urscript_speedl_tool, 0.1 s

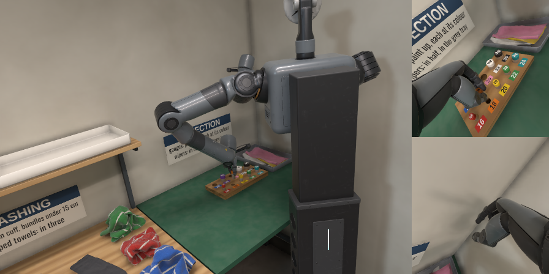R 172 317 1644, -3 92 39, 18 -37 91, 11, tips 17 27 124, 25 66 125, 6 43 74, -13 40 67. L 51 673 1307, 12 99 2, 22 -1 -98, 7, tips 17 -33 123, 24 -53 124, 6 -60 124, -14 -43 56. Base. Camera 770, -4 34 94, 99 13 0

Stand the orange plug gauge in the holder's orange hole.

speedl(in_tool([0.000, 0.000, 0.000, 0.00, 0.00, 0.00]), a=5) # right
rq_move(224) # right
set_thumb([0.000, 0.000, 0.000]) # right
set_index([0.000, 0.000, 0.000]) # right
set_middle([0.000, 0.000, 0.000]) # right
set_ring([0.000, 0.000, 0.000]) # right
speedl(in_tool([-0.024, 0.007, 0.055, 0.00, 0.00, 0.00]), a=5) # left
rq_move(255) # left
set_thumb([0.000, 0.000, 0.000]) # left
set_index([0.000, 0.000, 0.000]) # left
set_middle([0.000, 0.000, 0.000]) # left
set_ring([0.000, 0.000, 0.000]) # left
set_base([0.000, 0.000, 0.00])
